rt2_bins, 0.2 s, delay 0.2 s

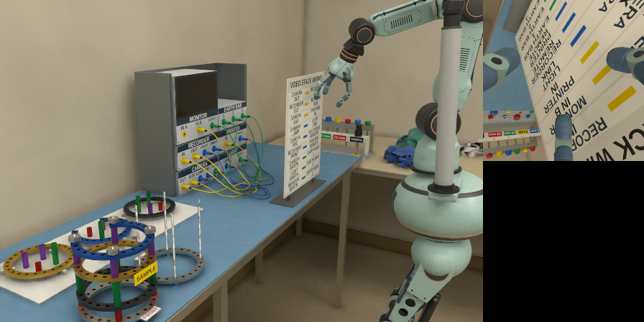R 357 90 377, 44 -7 -89, 90 4 44, 81, tips 0 -48 146, 42 24 147, -42 24 146. Base. Camera -180 1645 606, 48 -83 -28, -87 -50 0

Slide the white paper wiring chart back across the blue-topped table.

0 129 128 109 132 127 128 110 128 128 128 128 128 128 128 128 128 128 128 128
